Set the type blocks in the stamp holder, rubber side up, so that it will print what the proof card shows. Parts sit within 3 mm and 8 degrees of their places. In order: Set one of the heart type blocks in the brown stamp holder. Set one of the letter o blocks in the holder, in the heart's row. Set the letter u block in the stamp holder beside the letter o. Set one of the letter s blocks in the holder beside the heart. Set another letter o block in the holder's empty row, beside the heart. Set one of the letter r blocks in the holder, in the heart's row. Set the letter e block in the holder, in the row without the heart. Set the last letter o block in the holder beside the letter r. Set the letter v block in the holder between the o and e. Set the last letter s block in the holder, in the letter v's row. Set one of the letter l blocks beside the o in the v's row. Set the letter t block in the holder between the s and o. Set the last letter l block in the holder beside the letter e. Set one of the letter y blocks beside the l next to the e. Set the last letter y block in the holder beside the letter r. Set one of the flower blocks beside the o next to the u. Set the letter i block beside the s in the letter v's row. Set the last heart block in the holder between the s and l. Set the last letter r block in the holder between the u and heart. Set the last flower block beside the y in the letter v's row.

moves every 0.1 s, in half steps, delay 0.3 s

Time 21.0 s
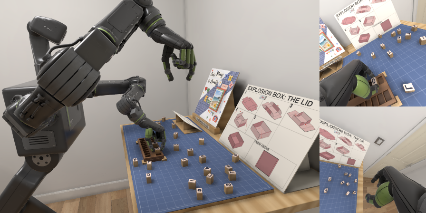C514 R513519407500600501596501473021t515522624i516572625m506544574r490540566l478539560e456509356 L492599462505598483403501478008t515470624i516438625m507456566r490459559l479459554e468545541

Lt501494499i501507498
L498498502t500497499i500503499
L498496502t499500500i500499500m500501501r501500500
L498490502t500502500i500497500
L498482502t500504500i500496500
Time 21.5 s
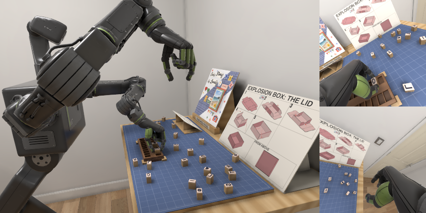C514 R513519407500600501596500473021t515522624i516572625m506544574r490540566l478539560e456509356 L492599462505598483403501478009t515470624i516438625m507455564r490458557l478458552e468545541

L504474499t500508500i500491500m500500502r500501502l500501502
L513466495t500506500i499493500m500500506r500501504e504472489
L541470483504496501500l500502505e511474473
L577482469509492502500m499500506r500503504e517484445
L602492459513490501500m499500504r499501505l500500503e520492424
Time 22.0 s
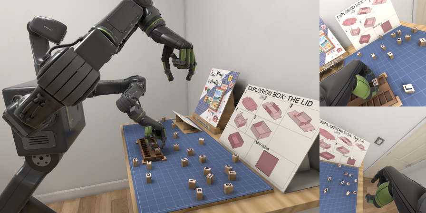C514 R513519407500600501596500473021t515522624i516572625m506544574r490540566l478539560e456509356 L493596462505598483403501478015t515475624i516432625m507456565r491458557l478459552e468544541

L613498455513488503500l501500502e518494412
L613498455511488504500m500500502r500499503e514494403
L609498458511488502500l500500501
L593502465510490500500l500500501
L564516476508494500500e495526419
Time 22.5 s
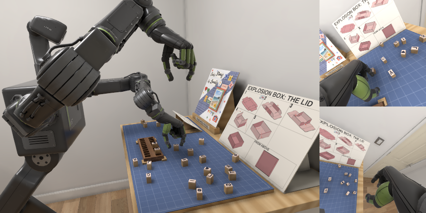C514 R514519407500600500596501473021t515522624i516572625m506544574r490540566l478539560e457509356 L517592453502600493405500469021t515479624i515427625m506457573r490460565l478460558e473539520

L538520486504496499500e493532450
L516514497
hold
hold
hold
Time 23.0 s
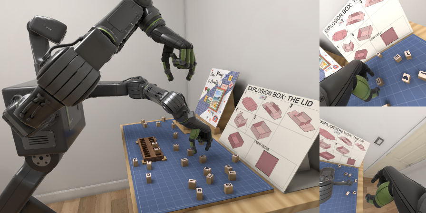C514 R513519407500600501596500473021t515522624i516572625m506544574r490540566l478539560e457509356 L536594445500600500407500463021t515479624i515427625m506457574r490460566l478461559e472542503

L498514500500498500500t500496500i500505500
L498526500500494500500
L498528502t500496500i500505500
L497520503t500497500i500505500
L497510503t500497500i500505500
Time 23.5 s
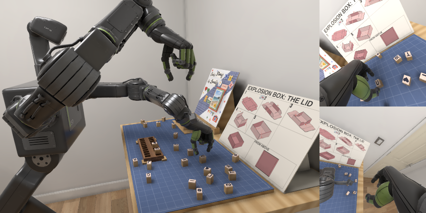C514 R513519407500600501596500473021t515522624i516572625m506544574r490540566l478539560e457509356 L536596445501600500407501463020t515478624i515428625m506457574r490460566l478461559e472544502

Lt500497500
Lt500497500
L496494501i500504499
L491474504t501491498i502511497m500500498r500500498l500500499
L482452510500502500500t501484495i503518494m500500497r500500497l501500497
